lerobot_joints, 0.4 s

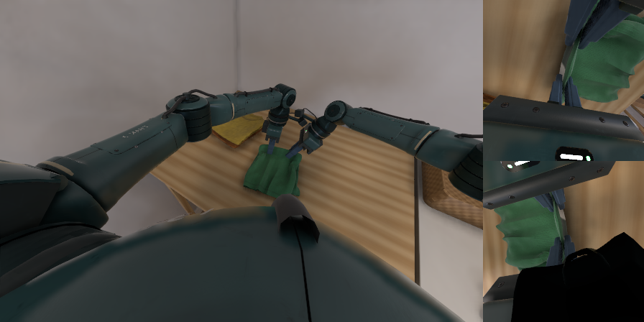R joints 77 25 -97 65 114 -64 -51, 530 -63 803, -14 48 -87, 97 -9 -21, 6. L joints 76 -3 -88 40 86 -90 -52, 536 11 799, -20 2 -98, -98 7 20, 7. Torso joints 356. Base. Head 14 53. Camera 101 18 1276, 59 15 -79, 25 -97 0
{"right_j1.pos": 77.5, "right_j2.pos": 24.7, "right_j3.pos": -96.7, "right_j4.pos": 65.4, "right_j5.pos": 114.3, "right_j6.pos": -64.0, "right_j7.pos": -50.7, "right_grip.pos": 6, "left_j1.pos": 75.7, "left_j2.pos": -2.8, "left_j3.pos": -88.3, "left_j4.pos": 39.6, "left_j5.pos": 86.1, "left_j6.pos": -89.9, "left_j7.pos": -51.8, "left_grip.pos": 6, "t1.pos": 356.1, "forward.pos": 0.0, "left.pos": 0.0, "turn_left.pos": 0.0, "pan.pos": 14.2, "tilt.pos": 52.6}

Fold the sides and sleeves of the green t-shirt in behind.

{"right_j1.pos": 76.8, "right_j2.pos": 22.8, "right_j3.pos": -96.1, "right_j4.pos": 61.3, "right_j5.pos": 114.8, "right_j6.pos": -65.4, "right_j7.pos": -52.6, "right_grip.pos": 17, "left_j1.pos": 75.4, "left_j2.pos": -5.0, "left_j3.pos": -88.3, "left_j4.pos": 34.6, "left_j5.pos": 85.8, "left_j6.pos": -89.6, "left_j7.pos": -54.6, "left_grip.pos": 15, "t1.pos": 356.1, "forward.pos": 0.1, "left.pos": 0.1, "turn_left.pos": 0.0, "pan.pos": 14.2, "tilt.pos": 52.6}
